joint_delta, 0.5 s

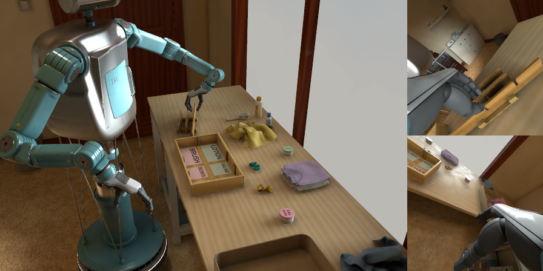R joints -28 37 29 118 47 -61 -4, 326 -454 154, 0 0 -100, 100 0 0, 96, tips 15 -12 123, 21 106 124, 4 106 125. L joints 50 52 -69 70 88 -105 -154, 335 407 107, -7 -2 -100, 98 18 -7, 17, tips 15 -31 124, 24 -63 126, 7 -63 125. Torso joints 384. Base. Camera 757 -1301 915, -19 85 -48, 98 20 -3

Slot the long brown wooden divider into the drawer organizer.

L473472492439478539461501t500500500i500500501m500500500 B500500500
